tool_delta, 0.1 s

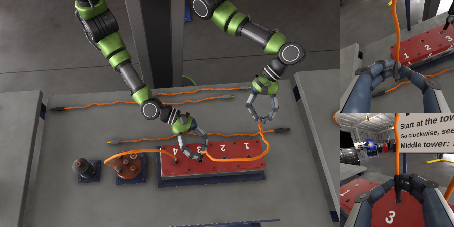R 82 862 234, 48 9 -87, -87 -4 -49, 10, tips 0 -13 144, 12 14 146, -12 14 146. L 301 836 354, -3 66 -75, -91 30 29, 10, tips 0 13 143, 12 -14 145, -12 -14 145. Base. Camera 1040, -2 91 41, 100 3 0

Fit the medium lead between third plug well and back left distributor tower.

R497499501500501500490t500526485i500477488m500476488 L500500500500500500490t500479490i500521490m500522489 B500500500
